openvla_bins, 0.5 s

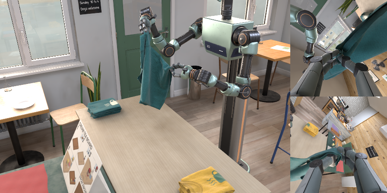R -1 -396 1646, -5 71 -70, -58 -59 -56, 0, tips 0 -5 146, 12 4 146, -12 6 149. L 173 -174 1701, -70 -26 66, -50 84 -19, 0, tips 0 5 147, 12 -6 148, -12 -4 147. Base. Camera 1035, -4 -90 -43

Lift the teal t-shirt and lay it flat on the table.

115 138 143 130 131 125 0 128 128 128 128 128 128 128 128 128 132 117 119 154 147 102 0 128 128 128 128 128 128 128 128 128 128 128 128
